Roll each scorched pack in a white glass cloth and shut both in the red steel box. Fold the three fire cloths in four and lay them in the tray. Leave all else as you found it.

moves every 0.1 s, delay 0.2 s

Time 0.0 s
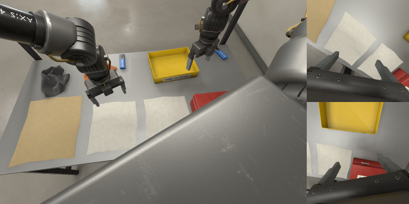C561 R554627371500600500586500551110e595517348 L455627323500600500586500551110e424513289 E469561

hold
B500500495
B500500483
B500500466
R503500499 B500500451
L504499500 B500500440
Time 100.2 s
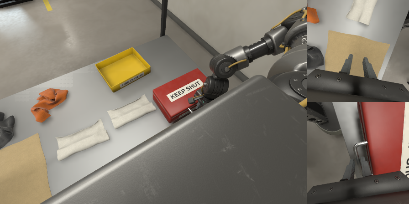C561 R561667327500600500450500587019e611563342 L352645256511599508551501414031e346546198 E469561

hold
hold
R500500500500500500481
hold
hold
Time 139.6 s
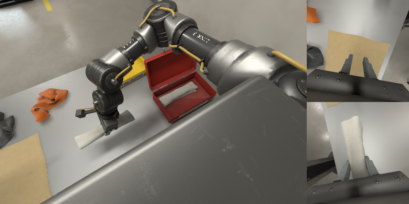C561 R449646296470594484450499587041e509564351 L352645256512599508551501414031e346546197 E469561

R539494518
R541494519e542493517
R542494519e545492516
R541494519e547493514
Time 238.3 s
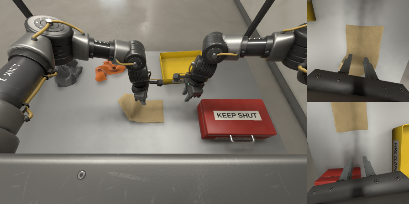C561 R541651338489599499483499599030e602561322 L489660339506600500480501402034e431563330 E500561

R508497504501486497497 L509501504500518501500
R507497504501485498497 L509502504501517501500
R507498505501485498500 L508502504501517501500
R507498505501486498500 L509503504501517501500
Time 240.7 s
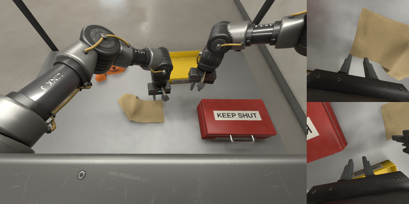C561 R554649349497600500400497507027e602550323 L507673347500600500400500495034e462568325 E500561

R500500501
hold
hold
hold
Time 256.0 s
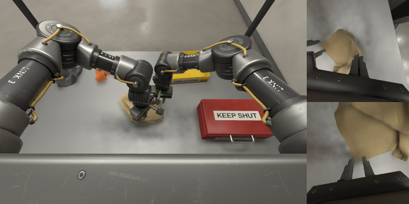C561 R509679346497600500400497507027e558576326 L488662316500600500435500424002e435566329 E500561

R500509501
R500506500
R500504499
hold
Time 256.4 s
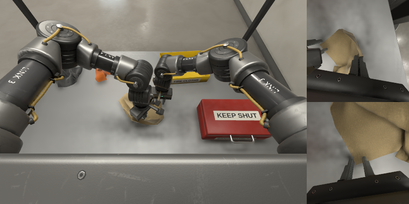C561 R509683347497600500400497506027e556577326 L488662316500600500435500424002e435566329 E500561

hold
R499502500500500500495
R498502500500500500491
R497502499
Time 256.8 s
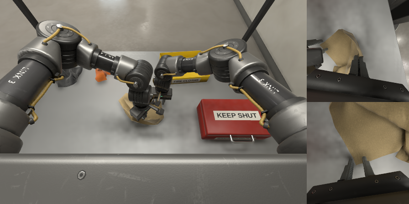C561 R509683347496600500400496506025e557577326 L488662316500600500435500424002e435566330 E500561

R498502499500501499494
R497502500
R497502500500500500493
R496502500500500500493
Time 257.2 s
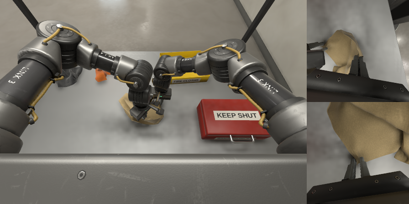C561 R508683347497600500400497507013e555577326 L488662316500600500435500424002e435566330 E500561

R496502500 L500500500
R496502499
hold
hold
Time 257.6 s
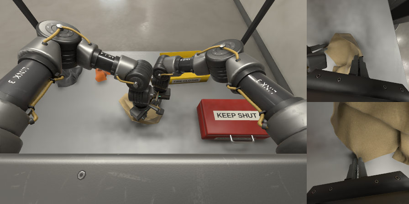C561 R507682347497600500400497507005e554578325 L488662316500600500435500424002e435566330 E500561

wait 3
R501498499499501500500 L497498500500498500500
R502493499499503499500 L493495500500496500500
R504483498500507499495 L486491501500493500500
R505475497500510499500 L481488501500490500500
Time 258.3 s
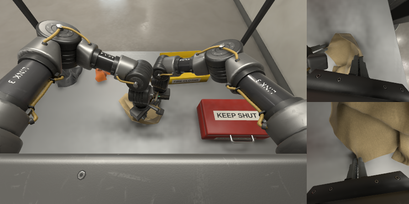C561 R507682347497600500400497508003e554577325 L487661316500600500437500423002e434565330 E500561

R506471496500512499500 L479486501500489500500
R506470496500513498500 L479485502500488500500
R506473496500514498500 L482486503500488500500e483482501
R506476496500515499500 L484488503500489500500e489478501
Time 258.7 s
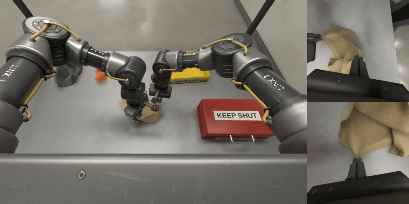C561 R509673345498600501402498522002e559571328 L480657316500600500447500415002e426562330 E500561

R505479495500515500500 L486489503501492500500e490479501
R504481495501516501500 L488489504502495500500e488485500
R504484494501517501500 L489490505502497500500
R503485494502516501500 L490491506502498500500
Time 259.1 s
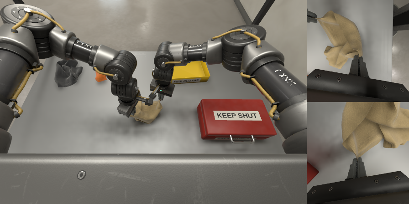C561 R511663344500600501409499541002e564567329 L474652317501600501459501409002e421554330 E500561

R502491496501511500500 L493495504
hold
hold
R500500500
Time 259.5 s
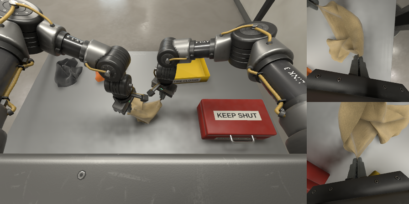C561 R512658342499600503417497556002e567566329 L471649319501600503461503408002e418552330 E500561

hold
R500499499 L500500500
R501495497501506501500 L497498503501499500500
R502491495502512501500e505489502 L493495506501498499500
R503488493502516501500e506485502 L491493508502497499500
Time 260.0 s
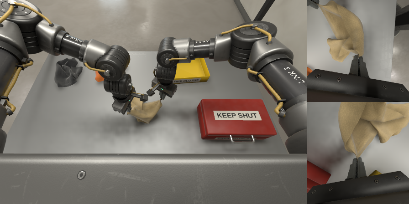C561 R512658342499600503418498557002e567566329 L470649320501600503461503408002e417552330 E500561

R503488492501517501500e505486502 L490493509502497499500
R503489492501517501500e503486502 L491494510502497499500
R503490492502517501500e501485502 L492495511502497499500
R503489492502517501500e503488501 L493494512502497500500
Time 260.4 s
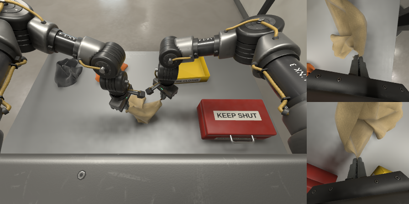C561 R513654339499600506432495573002e569560330 L467646323502600506464506407002e412550329 E500561

R503490492502517501500e502488501 L492494512502497500500
R503490492502517501500e499486501 L492494512502497500500
R503490492502517501500e498487501 L493494513502498499500
R503490492501517501500e502489501 L494493513502498499500
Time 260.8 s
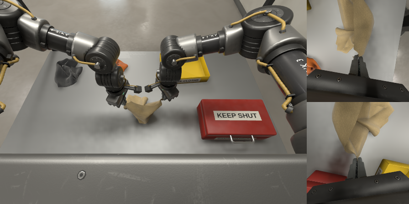C561 R514650336499600509448492585002e570557330 L465645327502600508468508406002e410548328 E500561

R503490493501517501500e500487501 L493494513502497499500
R503488494502518501500e496482501 L494492513502497499500
R503487494502517501500e496484501 L494491513502497500500
R503488494502517501500e498488500 L494492513502497500500e499495499
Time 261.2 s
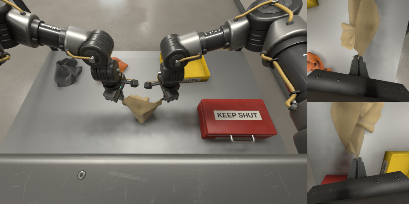C561 R516645333500599512472489595002e569549330 L462641333503599511472511405002e405545326 E500561

R503487495502517501500e497484500 L494491513503497499500
R504485496502517501500e494478499 L495490513
R504483497502517501500e497478499 L495488513502498499500
R504482497502517501500e498481498 L495488513502497500500
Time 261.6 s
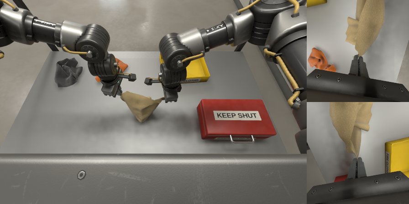C561 R517642331502599515495485599002e567544330 L459639338503599514476515404002e402544325 E500561

R504479500502516501500e499476498 L496484514503496499500
R504477505504509501500e496470496 L496482512505495499500
R504472513507500500500e500467495 L496475514508494499500
R504466523510494499500e504466493 L495469514509493499500
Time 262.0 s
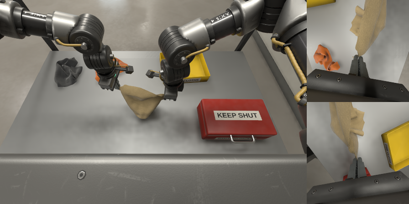C561 R518633331504598517517482597002e567533329 L457633343504598517480518404002e400539324 E500561

R505461532510492499500 L495462514510492499500
R505456539511492499500 L496455514510492499500e502460492
R505455541510492499500 L497453514510492499500e504454490
R504455537511493499500 L497454515510492500500
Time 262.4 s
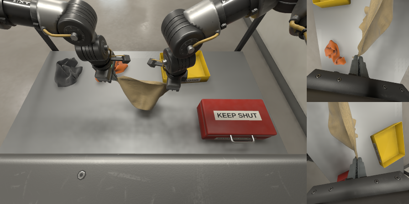C561 R520621339503596528511472595002e569523327 L456622348503596528488528405002e399532323 E500561

R503457531511494499500 L497456515510493500500e503463489
R501459525511496499500 L497459515510495500500e506463488
R501462521510498499500 L498462515510498500500e503469488
R501464517510500500500 L498464515510500500500e500476488
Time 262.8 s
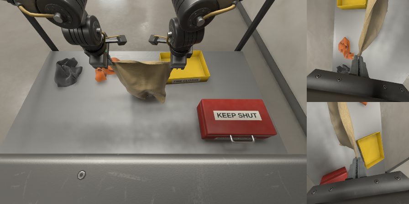C561 R521602354500590543501457590002e574510322 L455602355500590543499543410002e400513318 E500561

R502467514510500500500 L499467514510500500500
R501475510508500500500e499482491 L499474511508500500500
R501483505506500499500e496484492 L499483508505500501500
R501492502e496490495 L498492504503500501500
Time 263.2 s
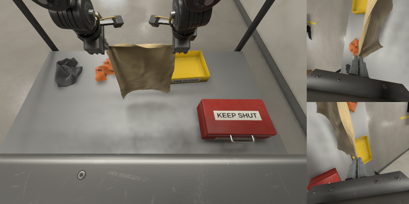C561 R521588361500584554500446584002e575503318 L455588360501584555500555416002e400504314 E500561

Re498496498
hold
R501501500
hold
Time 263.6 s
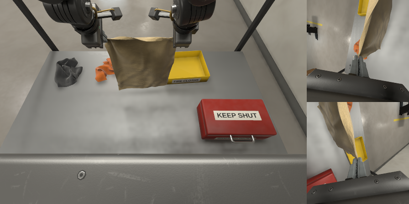C561 R521585362500582557499443582002e574500317 L454585362500582558500558418002e400503313 E500561

hold
L499501500
hold
hold
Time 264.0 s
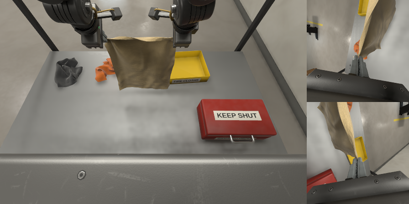C561 R521585362500582557499443582002e574500317 L454585362500582558500558418002e400503313 E500561

hold
hold
hold
hold
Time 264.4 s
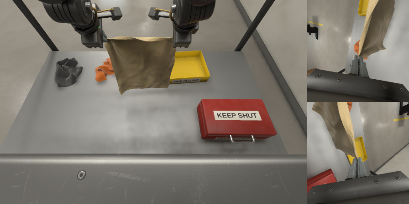C561 R521585362500582557499443582002e574500317 L454585362500582558500558418002e400503313 E500561

hold
hold
hold
hold
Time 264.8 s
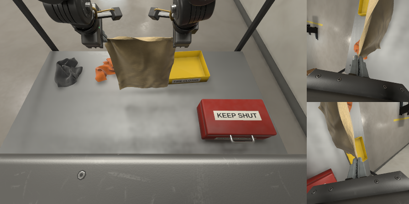C561 R521585362500582557499443582002e574500317 L454585362500582558500558418002e400504313 E500561

hold
hold
hold
hold
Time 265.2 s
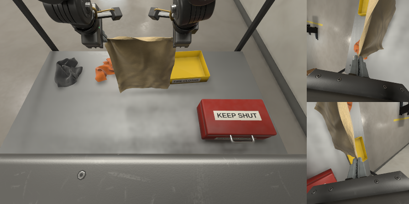C561 R521585362500582557499443582002e574500317 L454585362500582558500558418002e400504313 E500561

hold
hold
hold
hold
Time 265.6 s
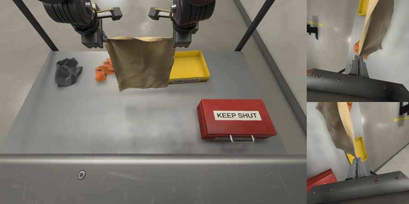C561 R521585362500582557499443582002e574500317 L454585362500582558500558418002e400503313 E500561

hold
hold
hold
hold
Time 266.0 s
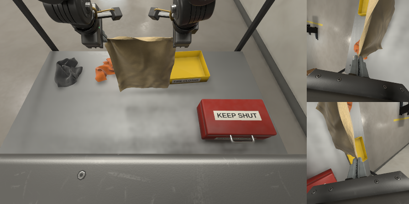C561 R521585362500582557499443582002e574500317 L454585362500582558500558418002e400504313 E500561

hold
hold
hold
hold
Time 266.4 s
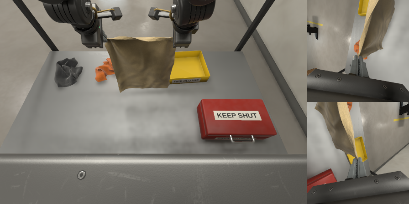C561 R521585362500582557499443582002e574500317 L454585362500582558500558418002e400503313 E500561

hold
hold
R501505498499501500500 L500505499499500500500
R501510496498501500500 L500511496497500500500
R500518492495500500500 L500518492495500500500
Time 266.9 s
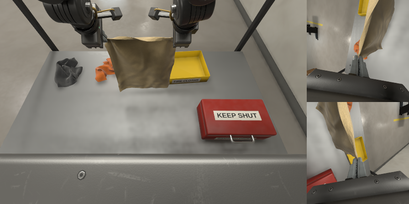C561 R521585362500582557499443582002e574500317 L454585362500582558500558418002e400503313 E500561

R499524487493500500500 L501524487493500501500
R500526480491500500500 L501525481491500501500
R500523474491500500500 L501523475490500500500
R500519468490500500500 L500520468489500500500
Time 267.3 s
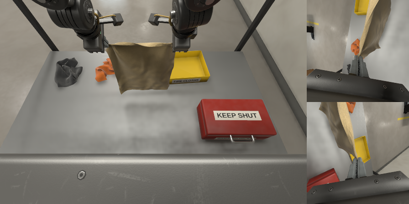C561 R521592358500586551500449586002e574504319 L455592358500585552500552415002e401507315 E500561

R500517464489500500500e498504502 L500518464489500500500e501502501
R500517463488500499500e498503502 L500517463489500500500
R501518464488500499500e498506503 L500517464489500500500
R501519465488500500500e499509504 L500518465488500500500
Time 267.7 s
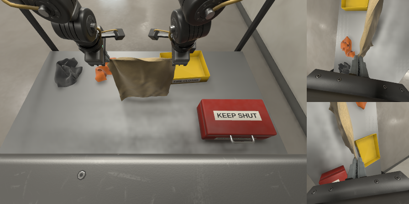C561 R521600346500592539500461592002e573506321 L455600346500592539500539408002e401509316 E500561

R501520465488500500500 L500519466488500500500
R500520467488500500500 L500520467488500500500
R500521467488500500500 L500521467488500500500
R500522469489500500500 L500523469489500500500
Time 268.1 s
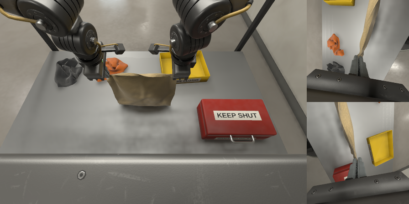C561 R521607332500597525500475597002e573511322 L455607332500597525500525403002e401512318 E500561

R501524470489500500500 L500525470489500500500
R501526472489500500500 L500526472489500500500
R500528473489500500500 L500527474490500500500
R500528474490500500500 L500527475490500500500
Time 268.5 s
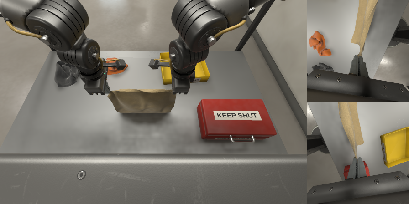C561 R521616320500600510500490600002e572519326 L455616320500599510500510401002e402520321 E500561

R501527475491500500500e496524506 L499527475490500500500e503523507
R501526476492500500500 L500527476491500500500
R500526478493500500500 L500526477493500500500
R501526478494500500500 L500525478494500500500
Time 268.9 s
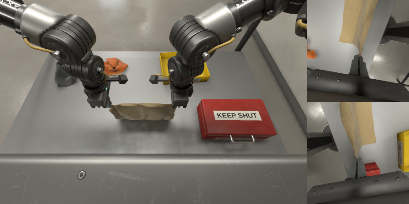C561 R521626311500600498500502600002e572527328 L455626311500600498500498400002e403527323 E500561

R501525479495500500500 L500524479495500500500
R500524480495500500500 L500525480495500500500
R500524481495500499500 L499525481495500500500
R500524482495500499500 L499524483496500500500
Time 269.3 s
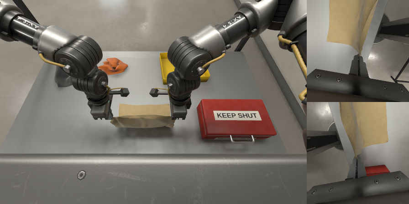C561 R521637302500599489500511599002e569540330 L455637302500599489500489401002e404540326 E500561

R501524483495500500500 L500523483496500500500
R501523485 L500523484497500500500
R501522487498500500500 L500522486497500500500e504522500
R500521487498500500500 L500521488498500500500e505519500
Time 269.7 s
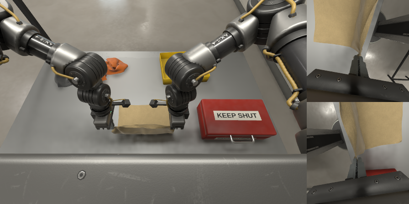C561 R521647295500598482500518598002e569550330 L455647295500599483500483401002e406550327 E500561

R500520488498500500500 L500520489498500500500
R500515491e496513499 L500515492
R501510495499500500500 L500510495499500500500
R501505498 L499505498
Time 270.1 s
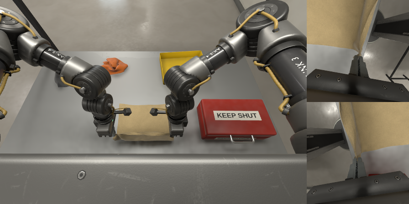C561 R521655290500598480500520598002e567558330 L455655290500598480500480402002e407558327 E500561

hold
hold
hold
hold
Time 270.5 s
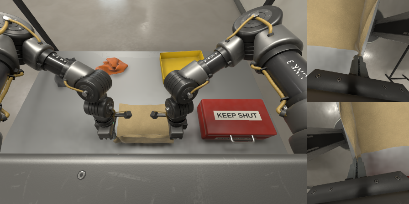C561 R521657289500598479500521598002e567558330 L455657290500598479500479402002e406559326 E500561

hold
R500496503 L500496503
R500493507 L500493507
R499488514 L499488514
R499485520 L499485520
R499485525 L499484525
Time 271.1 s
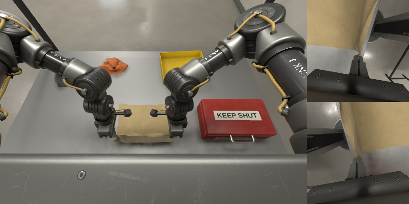C561 R521654292500598479500521598002e568556330 L454654292500598479500479402002e406556326 E500561

R500488527 L499488527
R500493528499500500500 L499493528
R500498528 L500498528499500500500
R500502530498500499500 L500501530498500500500
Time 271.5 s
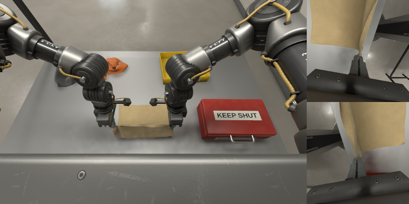C561 R520649302500598479500521598002e571550330 L454649302500598479500479402002e403550326 E500561

R501504531498500499500e499496500 L499504531497500500500e504496502
R500506530497500500500e497498501 L499507530497500500500
R500508529497500500500 L500508528498500500500
R500510526497500500500 L500510526497500500500
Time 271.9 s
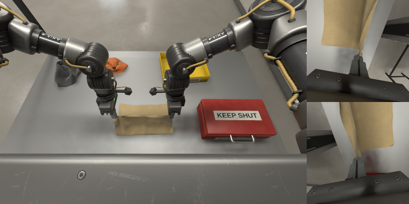C561 R521651314501597476500524597002e571549330 L454651314500597476500476403002e404548326 E500561

R501512524497500500500 L500512524497500501500
R500515522497500500500 L499515522497500501500
R500518521497500500500 L500518521497500500500
R500521519497500500500 L500521520497500500500
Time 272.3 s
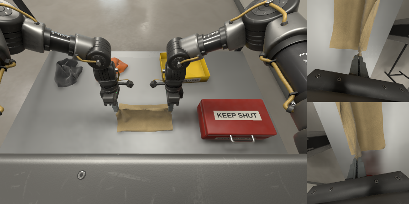C561 R520655324500596471500529596002e568552330 L454655324500596472500472404002e408551328 E500561

R500522518497500500500 L500522518497500500500
R500521516497500500500 L499521516497500500500
R501520514497500500500 L499520514497500500500
R501519512 L500519512498500500500
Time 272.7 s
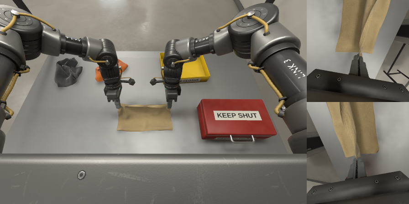C561 R520663330500594467500533594002e564557330 L454663330500595468500468405002e413556328 E500561

R500519510498500499500e486521495 L500518510498500500500
R500518509 L500518509e512521499
R500518507498500500500 L500518508499500500500
R501516507 L500516507499500500500
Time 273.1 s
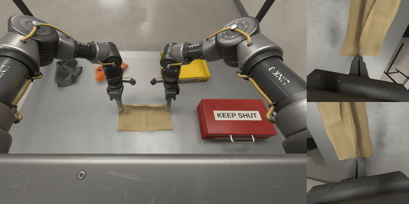C561 R520671335500593464500536593002e557566328 L454671336500593464500464407002e420565329 E500561

R500515505499500500500 L499515506
R500512505e489516495 L500512505
R500511504e490515495 L500511503
R501508502e494511496 L500508503e505510499
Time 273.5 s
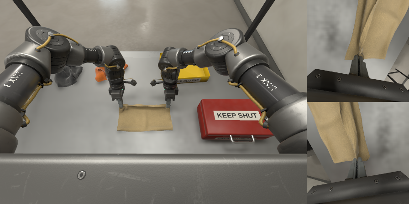C561 R520677338500593462500538593002e552572326 L454677338500593463500463407002e425571328 E500561

R500505501 L500505502e504510499
Le501507499
R500501500
L499500500
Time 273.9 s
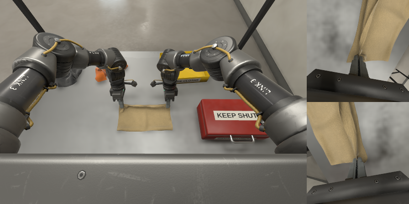C561 R520680339500593462500538593002e550575325 L454680339500593463500463407002e426574327 E500561

hold
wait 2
R501500500500500500510 L500500499499500500504
R501500500500500500504
R501499500500500500505 L500500500500500500507
